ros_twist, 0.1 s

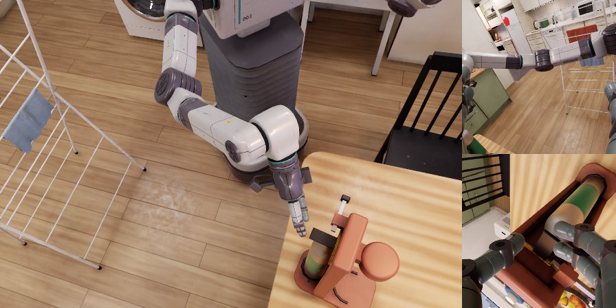R 826 -331 385, 58 -6 -81, -72 42 -55, 28, tips 0 -23 146, 12 22 147, -12 22 146. L 442 115 597, -19 -98 -7, -90 20 -40, 126, tips 0 75 145, 12 -74 147, -12 -74 147. Camera 1017 -523 1174, -47 16 -87, 47 88 -9

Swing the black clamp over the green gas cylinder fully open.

right_twist: {linear: {x: 0.006, y: -0.007, z: -0.004}, angular: {x: 0.04, y: -0.01, z: -0.07}}
right_gripper: {position: 0.028}
right_thumb: {thumb_x: 0.000, thumb_y: 0.000, thumb_z: 0.000}
right_index: {index_x: 0.000, index_y: 0.000, index_z: 0.000}
right_middle: {middle_x: 0.000, middle_y: 0.000, middle_z: 0.000}
left_twist: {linear: {x: 0.000, y: 0.000, z: 0.000}, angular: {x: 0.00, y: 0.00, z: 0.00}}
left_gripper: {position: 0.126}
left_thumb: {thumb_x: 0.000, thumb_y: 0.000, thumb_z: 0.000}
left_index: {index_x: 0.000, index_y: 0.000, index_z: 0.000}
left_middle: {middle_x: 0.000, middle_y: 0.000, middle_z: 0.000}
